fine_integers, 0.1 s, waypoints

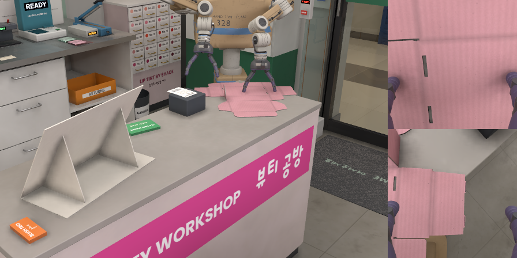R 492 -207 92, 40 -7 -91, 0 -100 8, 126, tips 0 -74 146, 0 74 146. L 514 68 16, 14 0 -99, 0 -100 0, 126, tips 0 75 146, 0 -74 147. Base. Camera 2619 -376 775, -91 6 -41, 6 100 0
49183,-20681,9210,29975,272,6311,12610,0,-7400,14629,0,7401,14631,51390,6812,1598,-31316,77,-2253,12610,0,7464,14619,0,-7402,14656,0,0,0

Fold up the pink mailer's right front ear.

42036,-23342,8365,30193,196,5528,12610,0,-7476,14637,0,7408,14625,51166,6989,968,-31012,41,-2191,11728,0,6896,14792,0,-7146,14748,-6,57,-12
